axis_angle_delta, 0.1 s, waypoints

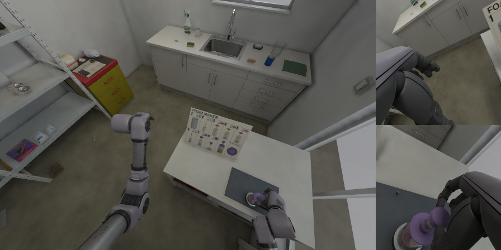R 296 -393 158, 3 3 -100, 77 -64 1, 12, tips 11 28 107, 23 66 109, 5 44 63, -12 43 56, -28 41 51. L 564 264 343, 0 0 -100, -100 0 0, 96, tips 15 12 123, 26 -105 124, 5 -106 125, -16 -106 122, -40 -102 103. Base. Camera 229 8 941, 53 6 -85, 11 -99 0

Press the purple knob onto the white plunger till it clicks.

right position: 0.0 0.0 0.2; rotation: -0.92 0.39 -0.02 0.4; gripper: 0.0; thumb: 0.1 0.4 -0.1; index: -0.1 -0.4 -0.1; middle: 0.0 0.0 0.0; ring: 0.0 -0.1 0.0; little: 0.0 -0.1 0.0
left position: 0.0 0.0 0.0
base: 0.0 0.0 0.0
